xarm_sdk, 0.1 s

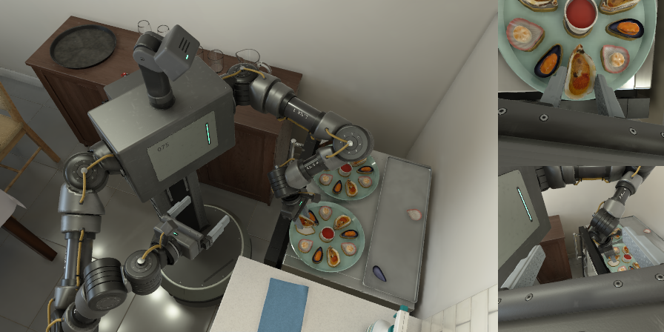R 350 -79 420, -28 93 -24, 93 33 17, 110. L 420 249 38, 41 15 -90, 33 -94 0, 40. Base. Camera 731 -246 1256, -42 34 -84, 62 78 0
right.set_servo_cartesian([349.6, -78.5, 419.9, 144.2, -73.0, 144.1])
right.set_gripper_position(850)
left.set_servo_cartesian([420.3, 249.3, 37.6, -179.9, -25.7, 19.5])
left.set_gripper_position(307)
base.move(0.0, 0.0, 0.0)

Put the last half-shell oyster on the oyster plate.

right.set_servo_cartesian([349.8, -79.6, 420.3, 143.9, -72.9, 144.3])
left.set_servo_cartesian([421.0, 248.5, 38.3, -180.0, -25.7, 19.5])
left.set_gripper_position(277)
